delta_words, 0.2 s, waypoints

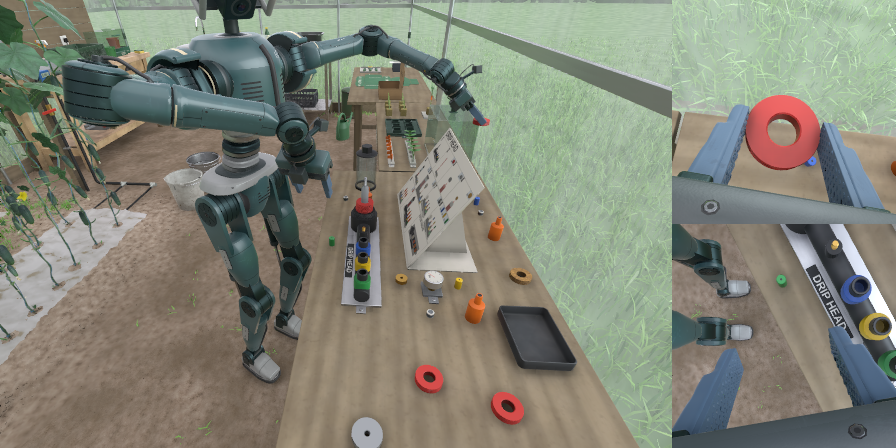R -58 396 729, 15 90 40, 94 0 -34, 66. L 487 366 1171, 71 69 -13, -17 -1 -99, 52. Base. Camera 648, -1 56 83, 100 1 0

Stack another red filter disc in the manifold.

R right 0 tipaway 0 L left 26 up 47 near 12 cw 8 close 5 B500500500
